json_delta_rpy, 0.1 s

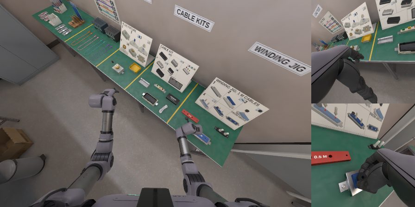R 344 -327 46, 2 1 -100, 7 -100 -1, 21, tips 14 27 125, 22 62 125, 5 64 125, -12 42 56, -28 39 51. L 537 316 236, 0 0 -100, -100 0 0, 96, tips 15 12 123, 26 -105 124, 5 -106 125, -16 -106 122, -40 -102 103. Base. Camera 216 1 968, 36 1 -93, 2 -100 0

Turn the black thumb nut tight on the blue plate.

{"right": {"position": {"x": 0.1, "y": -0.7, "z": -0.1}, "rotation": {"roll": -0.1, "pitch": 0.3, "yaw": -12.2}, "grip": 0.06}}
